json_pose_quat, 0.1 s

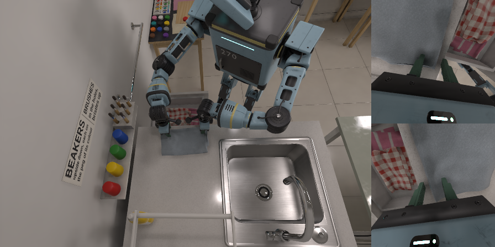R 571 -135 926, -3 5 -100, 79 61 1, 42. L 451 12 926, 7 -9 -99, -78 -62 0, 42. Base. Camera 837 323 1975, -30 -34 -89, -59 80 -11
{"right": {"position": [0.571, -0.135, 0.926], "rotation": [0.026, -0.440, -0.898, -0.017], "gripper": 0.042}, "left": {"position": [0.451, 0.012, 0.926], "rotation": [0.025, 0.899, -0.434, 0.052], "gripper": 0.042}, "base": [0.000, 0.000, 0.000]}

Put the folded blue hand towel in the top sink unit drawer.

{"right": {"position": [0.571, -0.135, 0.924], "gripper": 0.037}, "left": {"position": [0.451, 0.012, 0.925], "gripper": 0.037}}
